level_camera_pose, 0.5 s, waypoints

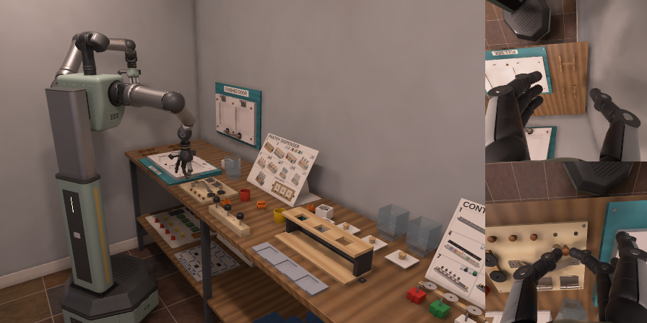R -304 716 1897, 0 100 1, -57 -1 82, 9, tips 0 -15 145, 23 82 143, 0 12 146, -23 82 143. L -726 345 2516, 0 100 -1, -42 1 91, 76, tips 0 48 145, 23 -46 147, 0 -46 146, -23 -46 147. Base. Camera 1619, 0 32 95, 100 0 0
R424679724500600501443499582009t500500500i500500500m500500500r500500500 L319586879500600499458501591076t500500500i500500500m500500500r500500500 B500500500

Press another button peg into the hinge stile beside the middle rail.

R422678754500600500443500582000t500505498i500503498m500494497r500503498 L319587879500600499458501591076
